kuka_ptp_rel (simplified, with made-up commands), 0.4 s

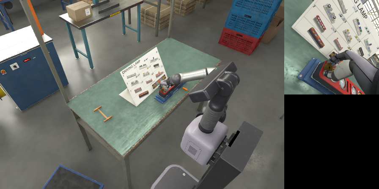R joints 141 69 22 113 -117 -42 61, 499 -297 895, -1 0 -100, 99 -13 -1, 20, tips 13 23 104, 20 54 105, 5 56 105, -9 36 47. Torso joints 746. Base. Camera -41 548 1915, 45 -51 -74, -74 -67 1

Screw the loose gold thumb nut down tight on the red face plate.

PTP_REL {A1 -11.08, A2 -16.25, A3 9.25, A4 -6.47, A5 10.56, A6 -25.67, A7 44.16}
GRIP(4.7)
SET_thumb({thumb_x 0.4, thumb_y 4.7, thumb_z -1.9})
SET_index({index_x -0.6, index_y -1.6, index_z -0.9})
SET_middle({middle_x 0.0, middle_y -1.7, middle_z -0.9})
SET_torso({t1 -0.9})
